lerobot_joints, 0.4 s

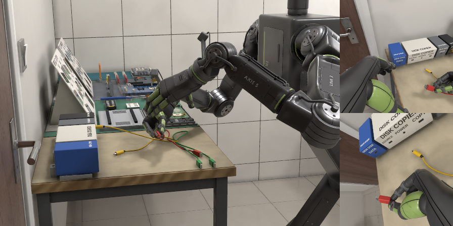R joints 25 19 -34 107 45 -64 95, 478 37 80, -5 95 -32, 80 -15 -58, 0, tips 16 39 124, 17 56 126, 7 45 62, -10 43 56, -22 42 50. L joints 37 56 -21 122 68 -71 58, 466 188 202, 1 -58 -82, -100 -2 0, 96, tips 15 12 123, 21 -106 124, 4 -106 125, -13 -107 122, -28 -104 102. Torso joints 440. Base. Camera 688 1448 515, -17 -95 -25, -98 18 -2
{"right_j1.pos": 25.1, "right_j2.pos": 18.7, "right_j3.pos": -34.1, "right_j4.pos": 107.3, "right_j5.pos": 44.6, "right_j6.pos": -63.9, "right_j7.pos": 95.4, "right_grip.pos": 0, "right_thumb_x.pos": 16.1, "right_thumb_y.pos": 38.6, "right_thumb_z.pos": 124.5, "right_index_x.pos": 16.9, "right_index_y.pos": 55.6, "right_index_z.pos": 125.5, "right_middle_x.pos": 6.6, "right_middle_y.pos": 44.9, "right_middle_z.pos": 62.3, "right_ring_x.pos": -10.0, "right_ring_y.pos": 43.3, "right_ring_z.pos": 55.7, "right_little_x.pos": -22.1, "right_little_y.pos": 41.7, "right_little_z.pos": 50.5, "left_j1.pos": 36.5, "left_j2.pos": 56.1, "left_j3.pos": -21.5, "left_j4.pos": 122.2, "left_j5.pos": 68.4, "left_j6.pos": -71.3, "left_j7.pos": 57.6, "left_grip.pos": 100, "left_thumb_x.pos": 15.0, "left_thumb_y.pos": 12.0, "left_thumb_z.pos": 123.1, "left_index_x.pos": 21.1, "left_index_y.pos": -105.6, "left_index_z.pos": 124.2, "left_middle_x.pos": 4.0, "left_middle_y.pos": -106.2, "left_middle_z.pos": 125.3, "left_ring_x.pos": -12.6, "left_ring_y.pos": -106.9, "left_ring_z.pos": 121.5, "left_little_x.pos": -28.2, "left_little_y.pos": -104.4, "left_little_z.pos": 102.2, "t1.pos": 439.6, "forward.pos": 0.0, "left.pos": 0.0, "turn_left.pos": 0.0}

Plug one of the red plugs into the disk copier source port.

{"right_j1.pos": 23.8, "right_j2.pos": 12.4, "right_j3.pos": -28.8, "right_j4.pos": 104.1, "right_j5.pos": 40.6, "right_j6.pos": -67.6, "right_j7.pos": 114.2, "right_grip.pos": 0, "right_thumb_x.pos": 16.2, "right_thumb_y.pos": 48.1, "right_thumb_z.pos": 121.2, "right_index_x.pos": 18.2, "right_index_y.pos": 46.0, "right_index_z.pos": 122.2, "right_middle_x.pos": 6.6, "right_middle_y.pos": 44.9, "right_middle_z.pos": 62.9, "right_ring_x.pos": -10.1, "right_ring_y.pos": 43.5, "right_ring_z.pos": 55.6, "right_little_x.pos": -21.8, "right_little_y.pos": 41.7, "right_little_z.pos": 50.3, "left_j1.pos": 36.5, "left_j2.pos": 56.1, "left_j3.pos": -21.5, "left_j4.pos": 122.3, "left_j5.pos": 68.4, "left_j6.pos": -71.3, "left_j7.pos": 57.6, "left_grip.pos": 100, "left_thumb_x.pos": 15.0, "left_thumb_y.pos": 11.9, "left_thumb_z.pos": 123.1, "left_index_x.pos": 21.1, "left_index_y.pos": -105.6, "left_index_z.pos": 124.2, "left_middle_x.pos": 4.0, "left_middle_y.pos": -106.2, "left_middle_z.pos": 125.3, "left_ring_x.pos": -12.6, "left_ring_y.pos": -106.9, "left_ring_z.pos": 121.5, "left_little_x.pos": -28.2, "left_little_y.pos": -104.4, "left_little_z.pos": 102.2, "t1.pos": 439.5, "forward.pos": 0.0, "left.pos": 0.0, "turn_left.pos": 0.0}
